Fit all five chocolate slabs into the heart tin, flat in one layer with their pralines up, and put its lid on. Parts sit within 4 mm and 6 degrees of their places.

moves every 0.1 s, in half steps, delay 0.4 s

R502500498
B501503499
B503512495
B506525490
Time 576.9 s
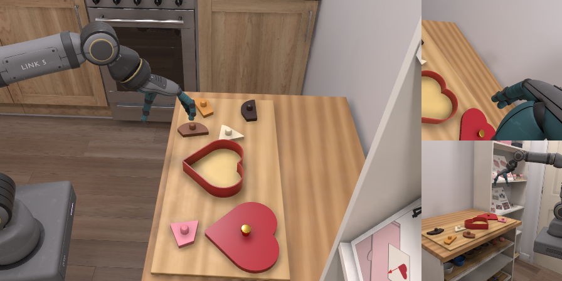C543 R477635416500600500599500513081t513490603i518589604m503590605e379602385

R502500506 B510537485
B513548481
B516556477
B518562475
B519566473
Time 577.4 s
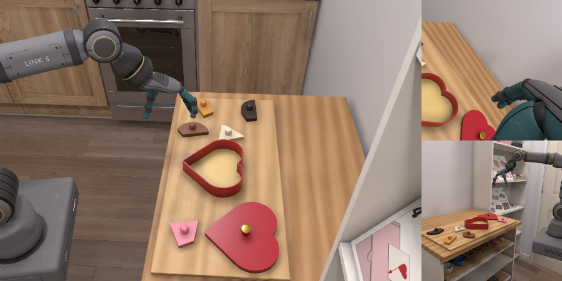C543 R479635420500600500599500511081t513490603i518589604m503590605e380602389

B519567473
B518565473
B517560476
B515553478
B512544482
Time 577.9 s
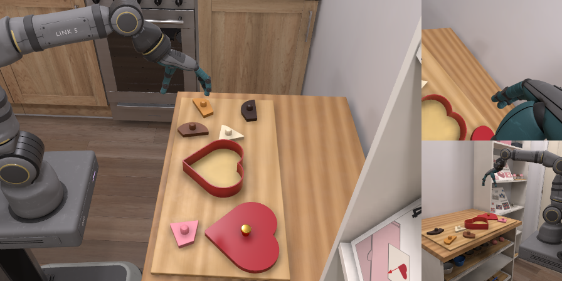C543 R487635442500600500600500503081t513490603i518589604m503590605e385602417

B509534486
B505522491
hold
hold
hold
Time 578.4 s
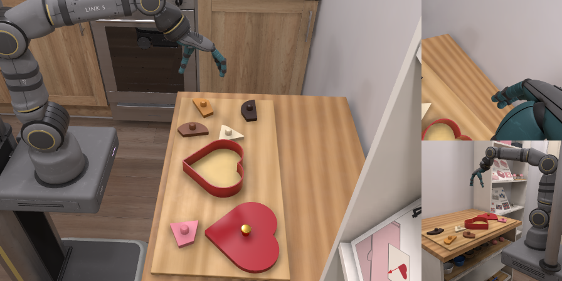C543 R496635460500600500600500495081t513490603i518589604m503590605e393602445

hold
hold
hold
hold
hold
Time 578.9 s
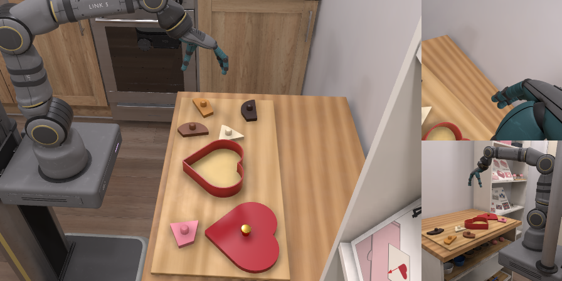C543 R496635462500600500600500494081t513490603i518589604m503590605e394602450

Ri499500500m500493500
Ri497500500m500474495
Ri496500500m501456478
Ri496500500m502458461
Rm501476464
Rm500492483
Rm500498494
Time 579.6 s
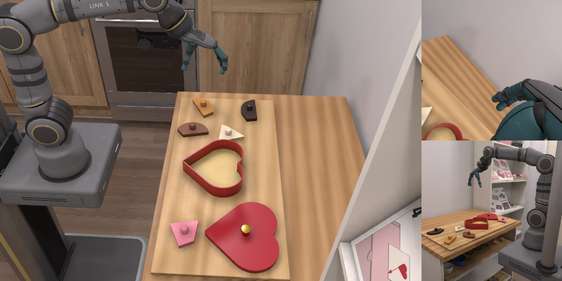C543 R497635463500600500600500494081t513490603i517589604m503579605e394602450

Rm500499497
R502502502500498500500t500503501i500493502
R510510510500490500500t500509501i500487501
R519522522500478500500t500511501i500485501
R531538537500466500500t500512500i500489500
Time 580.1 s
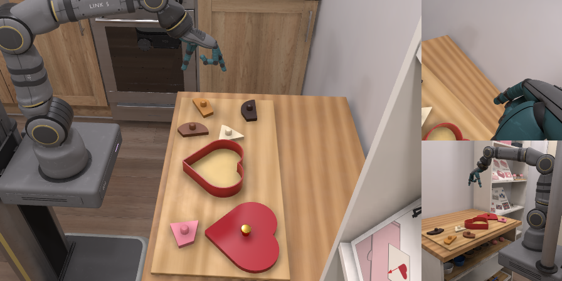C543 R497635463500600500600500494061t513489603i513589604m505537565e394602450

R541552551500458500500t500511500i500489500
R552566563500452500500t500512500i500488500
R558574571500450500500t500512500i500494500
R560580575502450500500t500510500i500495500
R560584577502450500500t500503500i500493499
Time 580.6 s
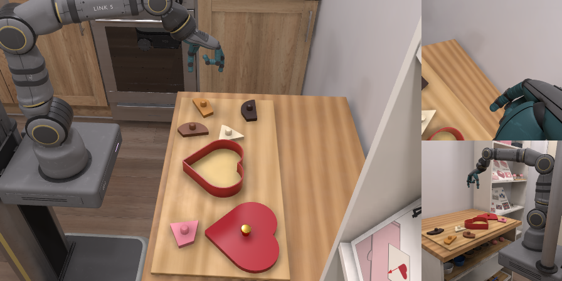C543 R499638466500600500600500504041t513501605i513573605m505536563e396602450

R560588577502452500500t501514497i502480495m500500498
R560592577500450500500t500502500i500499500m500501500
R562594574500450500500i499506501m500500501
R560596575502450500500
R560600575502452500500
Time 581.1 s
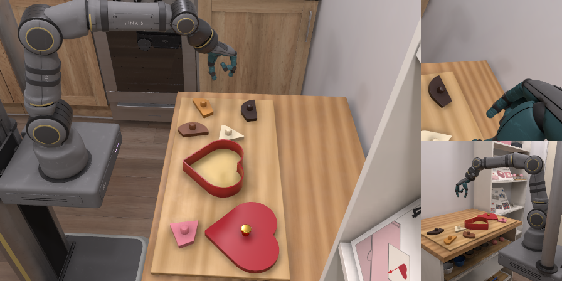C543 R510653480500600500593500538020t513516605i513561605m505536562e410604452

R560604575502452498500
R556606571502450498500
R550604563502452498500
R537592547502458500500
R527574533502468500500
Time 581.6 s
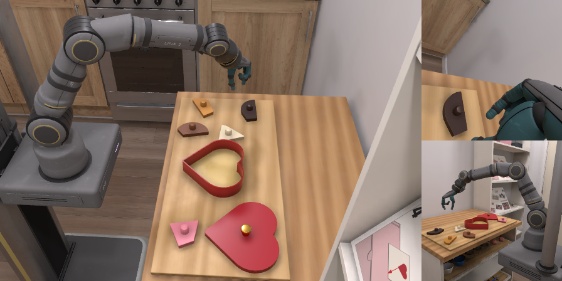C543 R522672496499600499574501568017t513518605i513560605m505536563e431613455

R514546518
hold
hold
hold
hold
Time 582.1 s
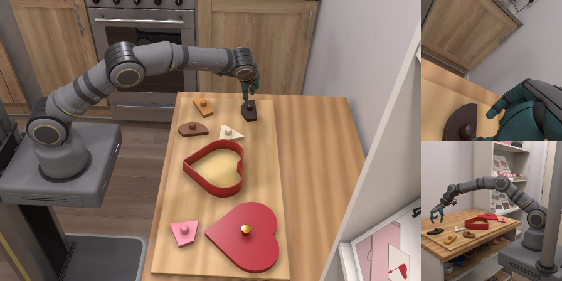C543 R532693508499600500549501587018t513518605i513561605m505536563e450631458

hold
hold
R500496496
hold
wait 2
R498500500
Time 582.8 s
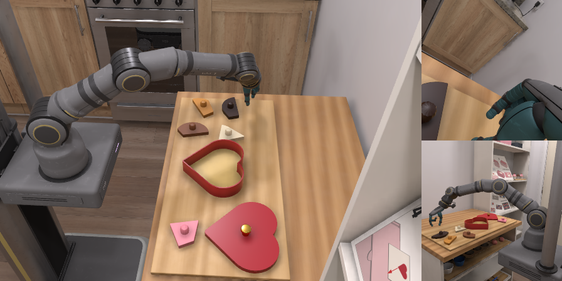C543 R533695510500600500546500589018t513518605i513561605m505536563e452634458

R486500502500496500500
R472502505500494500500
R458504505500490500500
R448504507500490500500
R442504509500488500500
R442504509500488500500
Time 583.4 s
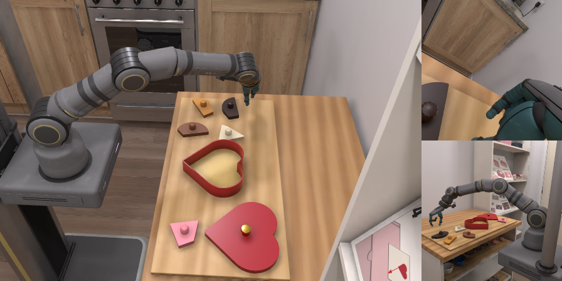C543 R532695510500600500545500589018t513518605i513561605m505536563e451634458

R450504509500490500500
R462506505500492500500
R478514503
R490522500
R498530500
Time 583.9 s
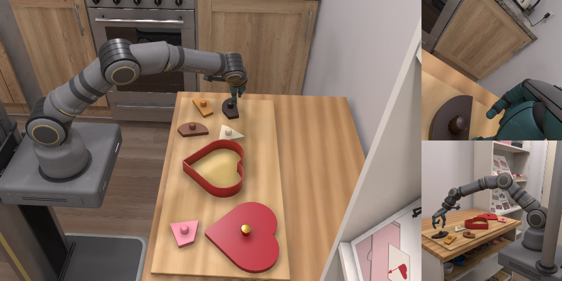C543 R521696512500600500538500593018t513518605i513561605m505536563e447627456

R500532498
R500524498
hold
hold
hold
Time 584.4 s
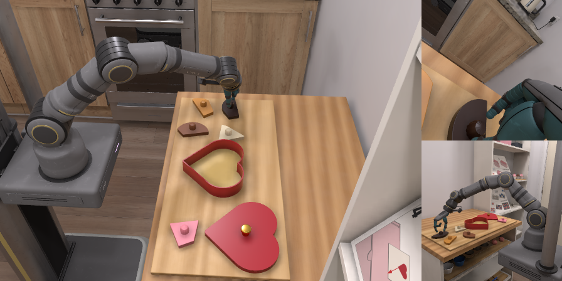C543 R518700512500600500535500594018t513518605i513561605m505536563e445625454

Rt500504500i500498500
Rt500506500i500495500
Rt500506500
Rt500505500i500495500
Ri500495500
Rt500504499i500496499m500500499
Rt500507498i501493498m500500498
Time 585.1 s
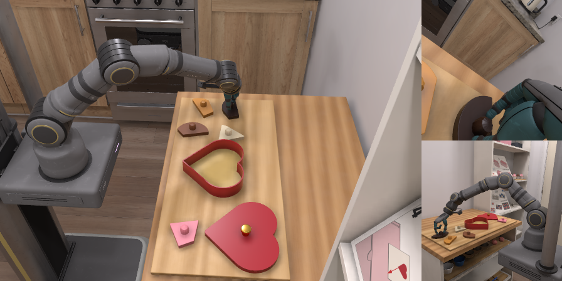C543 R518703512500600500535500594014t513521605i513559605m505536563e446626454

Rt500509497i501492497m500500497
Rt501510497i502491497
R500494498m500500497
R500484498i501491498
R500464498t501510497m500500497
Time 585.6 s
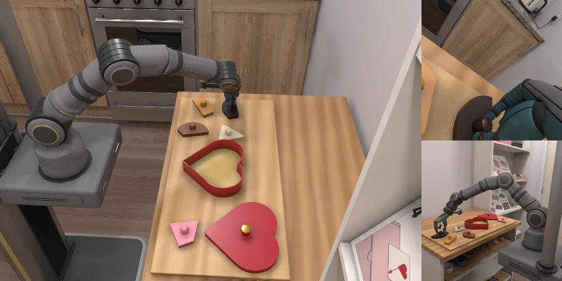C543 R518703512500600500535500594007t513525604i513554605m505536561e446626454

R500444496500502500500i501490497
R498432488500510500500m500500497
R495430476500520500500i502489497
R493446460500532500500
R491466444500542500500m500501498
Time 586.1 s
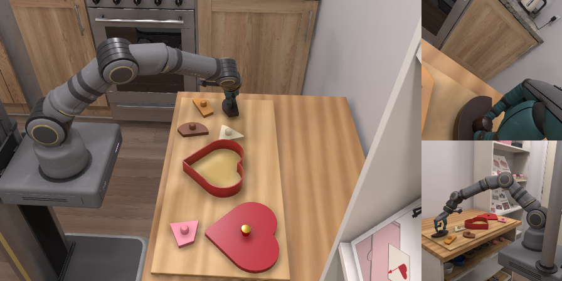C543 R518700512500600500535500594007t513526604i513554605m505536557e446625454

R488482430500548500500
R486488422500552500500
R486490418500552500500
R486490418500550500500
R486492416500550500500
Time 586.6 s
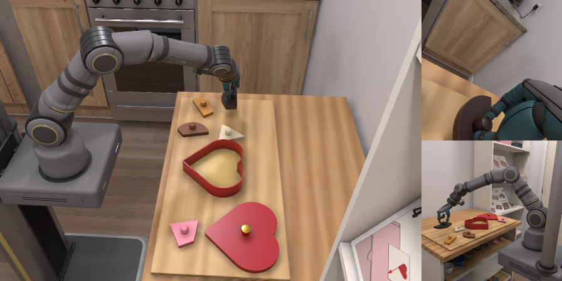C543 R516689506500600500552500585007t513526604i513554605m505537554e438618453

R486494416500550500500
R486498416500552500500
R486500416498552500500
R488504418498550502500
R488506416500550502500
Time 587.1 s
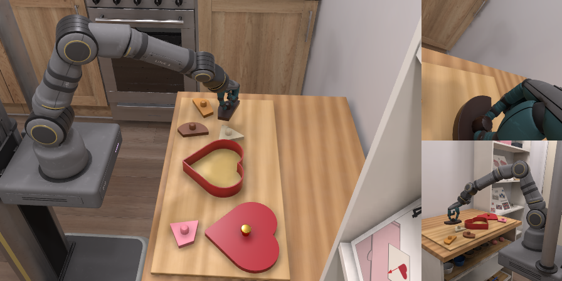C543 R514687489500600500579500561007t513526604i513554605m505537553e426610451

R486508418500550500500
R486508418500552500500
R486510424500552500500
R490510430500550500500
R493508444500542500500
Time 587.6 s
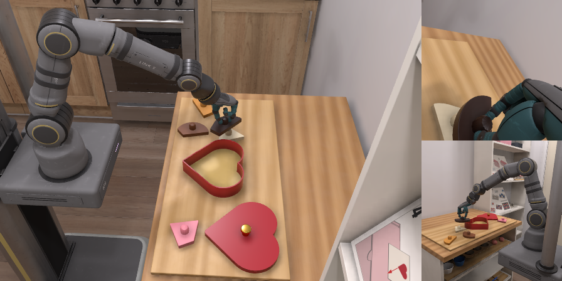C543 R511688472500600500596500528007t513526604i513554605m505537553e418606452

R495504458498534500500
R497502476
hold
R500500496500504500500
hold
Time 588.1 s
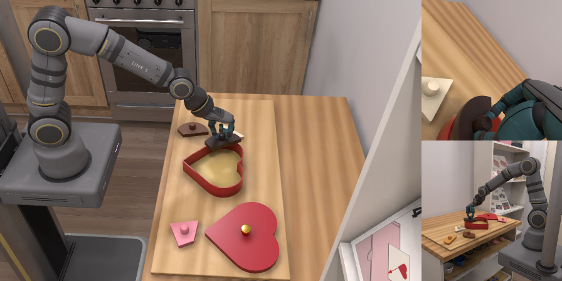C543 R508690458500600500600500494007t513526604i513554605m505537553e414605453

hold
hold
R498508498500502498500
R496516498500504496500
R494526500
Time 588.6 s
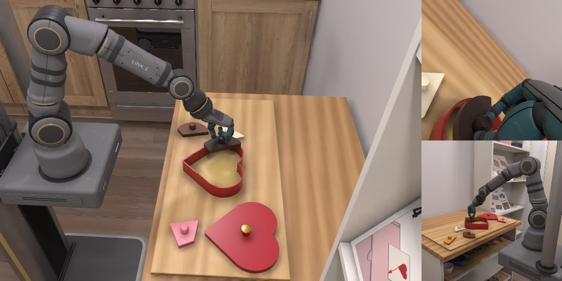C543 R508690456500600500599500487007t513526604i513554605m505537553e413605453

R496530502
R500530502
R502528502
R502526500
R500526500
R500524500
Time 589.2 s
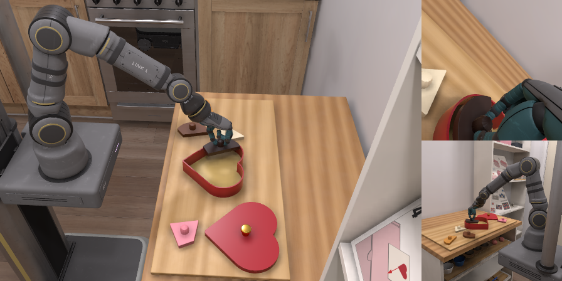C543 R507693456502600500599498485007t513526604i513554605m505537553e414605454

R500522502
R502516500500498498500
R502512500
Rt502510498
R500502500
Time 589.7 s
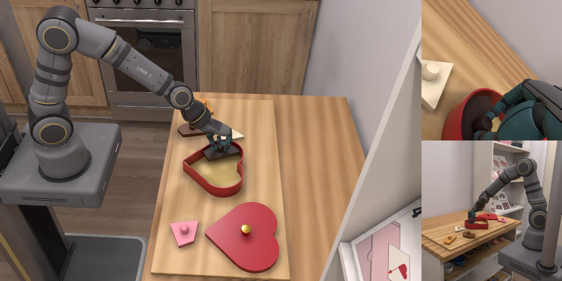C543 R507699456502600500599498485007t513526604i513554605m505537553e417606456

hold
hold
hold
hold
hold
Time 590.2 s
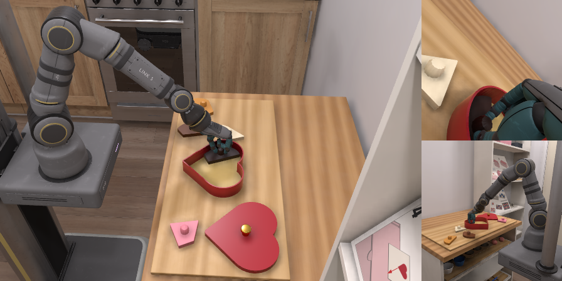C543 R508702457503600500599497486007t514526605i513554605m505537553e419607457

R500502500
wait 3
Rt500505499i500494499
R500498500t500499500i500499500
Ri500501500
R502496498t500498500i500501500
R502492498t500498500i500502500
R502482498t501497500i501502500
R500468500
R498454502t500498500i500500499m500499503
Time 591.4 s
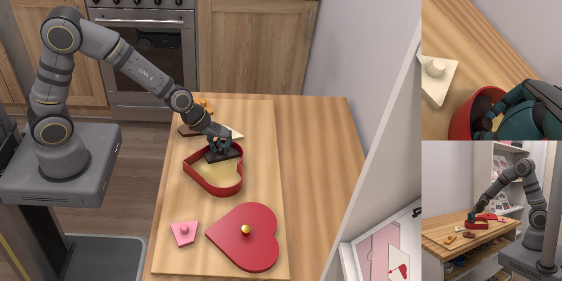C543 R508702457503600500599497486009t513525605i513556606m505537553e419607457

R490442512500494502500t499496500i499502500m500499506
R479438527500486502500i499503500m500499506
R463448549500478502500m500500505
R452464567500474502500m500501503
R438484584500470502500m500500502
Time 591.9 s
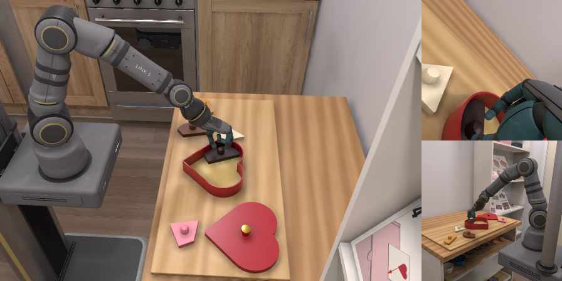C543 R508696457503600500599497486013t514521605i514558605m505537555e416606456

R432500594500470502500m500500502
R432518592500468502500
R438532584500470504500
R452540567500474504500
R463540549502480502500
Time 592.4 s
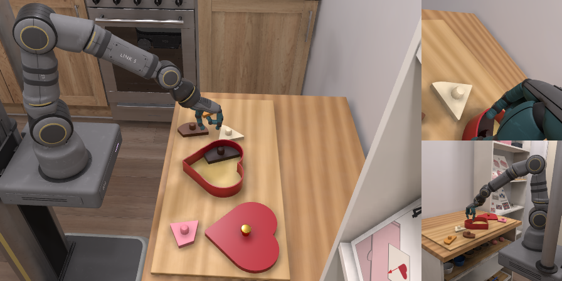C543 R499688469502600500600498502018t513518605i513561605m505536561e406603452

R479530529502486502500
hold
R498506504
R500502500500500500500
hold
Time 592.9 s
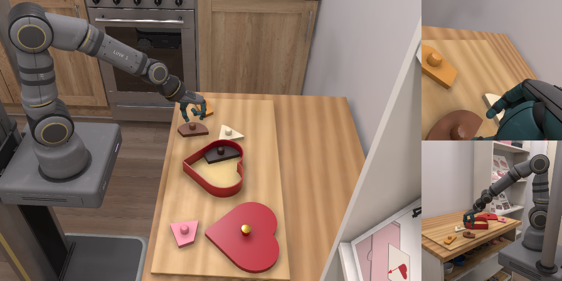C543 R488694484500600500598500521018t513518605i513561605m505536562e403603452

hold
hold
hold
R500514500
R502530500500502500500
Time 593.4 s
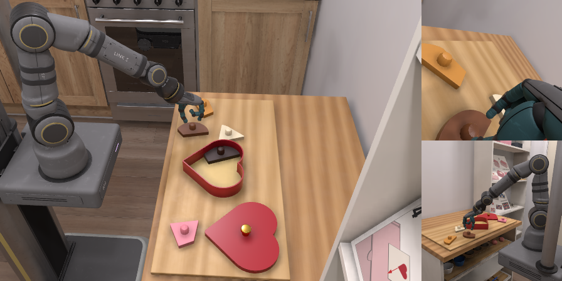C543 R487696485500600500597500523018t513518605i513561605m505536562e403603453

R502540500
R502538500
R500526500
hold
hold
hold
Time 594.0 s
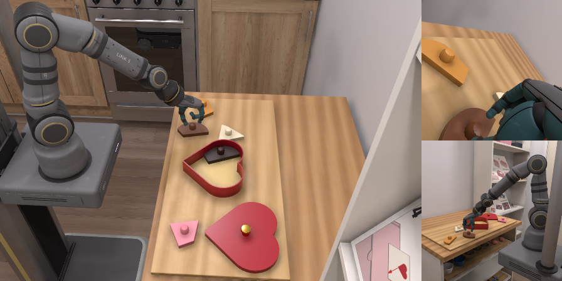C543 R487700485500600500597500522018t513518605i513561605m505536562e406603454

hold
Rt500504500i500497500
Rt500506500i500495500
Ri500494500
Rt500505500i500494500
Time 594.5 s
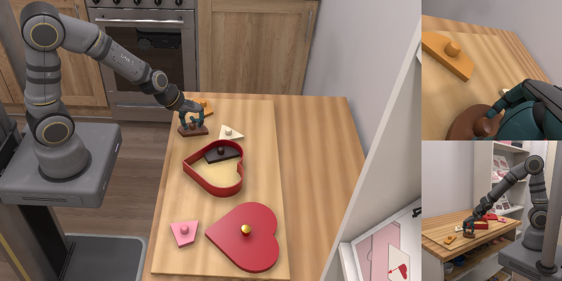C543 R487703486500600500597500522018t513518605i513561605m505536562e408604455

Rt500502499i500498499
Rt500505498i501495498m500500499
Rt500509497i501492497m500500497
Rt500510497i501491497
Ri501491498m500500497
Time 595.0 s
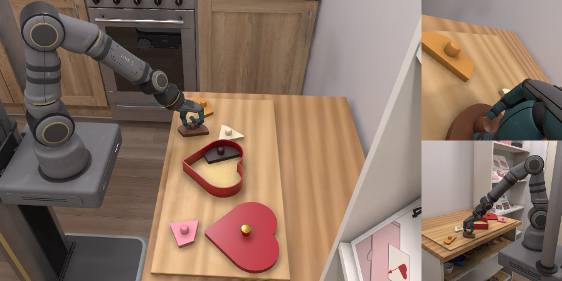C543 R487703486500600500597500522009t513524605i513555606m505536562e408604455

R500494498t501509498m500500497
R500484498
R502464498m500500497
R504446496500502500500
R508432484500510500500
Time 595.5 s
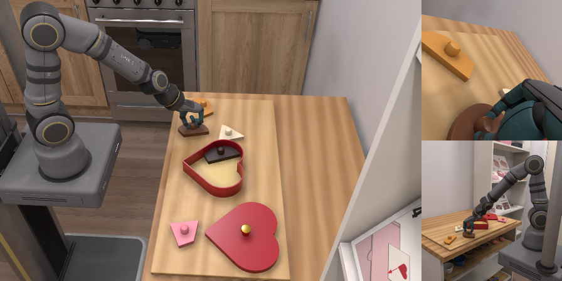C543 R487703486500600500597500522007t513525604i513554605m505536559e408604455

R515428466500520500500m500500498
R528442439500532500500
R540460417500542500500
R549476397500548500500m500501499
R555482387500550500500
